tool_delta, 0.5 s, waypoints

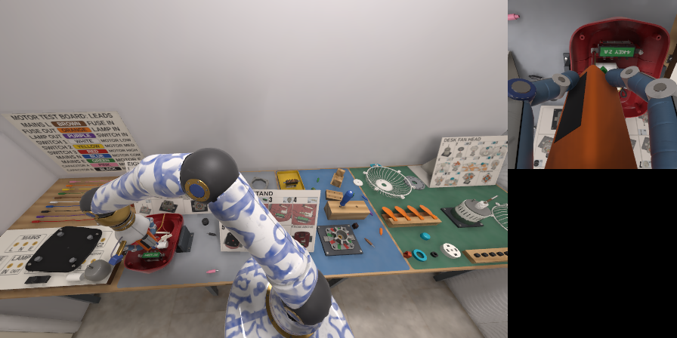R -368 597 236, 1 100 1, -89 0 45, 40, tips 0 -24 145, 22 11 146, -31 16 145. Base. Head -15 45. Camera 1612, 0 71 71, 100 0 0

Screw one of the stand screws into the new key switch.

R500500511500501499486t500525487i467483479m532483484 E501500
